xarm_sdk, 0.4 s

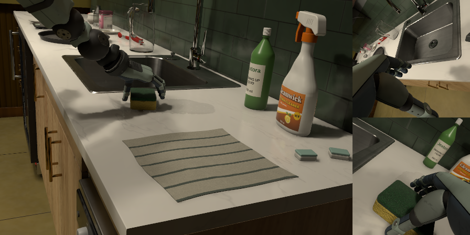R 676 -313 936, 42 4 -91, 52 -83 20, 81, tips 13 -8 104, 18 86 105, 3 86 105, -10 87 102. L 560 -49 1177, 0 0 -100, -100 0 0, 81, tips 13 10 103, 18 -89 104, 3 -89 105, -11 -90 102. Camera -187 -701 1212, 89 30 -33, 35 -94 8
right.set_servo_cartesian([675.7, -312.6, 936.0, 167.3, -21.5, 36.7])
right.set_gripper_position(850)
right.move_thumb(12.6, -7.6, 104.1)
right.move_index(17.5, 85.7, 105.0)
right.move_middle(3.3, 85.7, 105.0)
right.move_ring(-10.4, 86.6, 102.3)
left.set_servo_cartesian([560.4, -49.5, 1177.0, 179.9, 0.1, -90.0])
left.set_gripper_position(850)
left.move_thumb(12.6, 10.3, 103.3)
left.move_index(17.8, -89.0, 104.3)
left.move_middle(3.4, -89.5, 105.3)
left.move_ring(-10.6, -90.1, 102.1)

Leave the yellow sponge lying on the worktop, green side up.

right.set_servo_cartesian([665.5, -317.6, 997.8, 167.3, -21.5, 36.7])
right.move_thumb(12.6, -7.8, 104.1)
right.move_index(17.6, 85.5, 105.1)
right.move_middle(3.3, 85.5, 105.0)
right.move_ring(-10.4, 86.5, 102.3)
left.set_servo_cartesian([560.3, -49.7, 1176.8, 180.0, 0.1, -90.0])
